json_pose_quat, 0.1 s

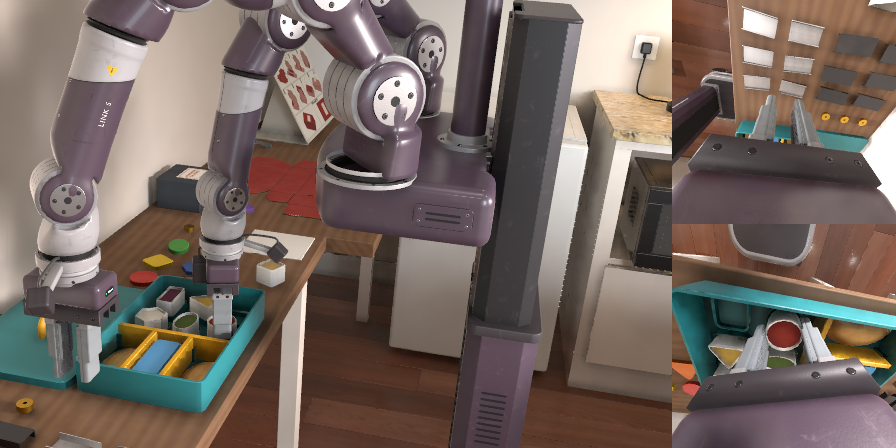R 292 95 45, 0 0 -100, -35 94 0, 47. L 360 424 147, -1 0 -100, 100 -1 -1, 24. Base. Camera -76 1163 669, 16 -92 -37, -98 -20 6
{"right": {"position": [0.292, 0.095, 0.045], "rotation": [0.001, 0.177, -0.984, 0.001], "gripper": 0.047}, "left": {"position": [0.360, 0.424, 0.147], "rotation": [0.004, -0.711, -0.703, 0.002], "gripper": 0.024}, "base": [0.000, 0.000, 0.000]}

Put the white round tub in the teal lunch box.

{"right": {"position": [0.292, 0.095, 0.039], "rotation": [0.000, 0.177, -0.984, 0.000], "gripper": 0.036}}
